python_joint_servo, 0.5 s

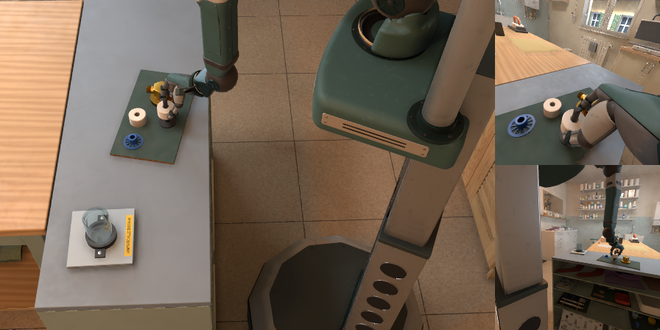R joints 9 95 87 -47 42, 577 -49 866, 31 36 -88, 75 -66 0, 25, tips 15 19 124, 15 74 125, 6 45 63. Torso joints 980. Base. Camera -23 890 2120, 21 -55 -81, -92 -39 2
arm.servo_j([0.160, 1.652, 1.515, -0.813, 0.728])
arm.gripper.move(0.025)
arm.move_thumb(0.015, 0.019, 0.124)
arm.move_index(0.015, 0.074, 0.125)
arm.move_middle(0.006, 0.045, 0.063)
torso.move(0.980)
base.move(0.000, 0.000, 0.000)

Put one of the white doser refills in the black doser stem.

arm.servo_j([0.163, 1.754, 1.390, -0.791, 0.725])
arm.gripper.move(0.010)
arm.move_thumb(0.016, 0.032, 0.122)
arm.move_index(0.016, 0.061, 0.123)
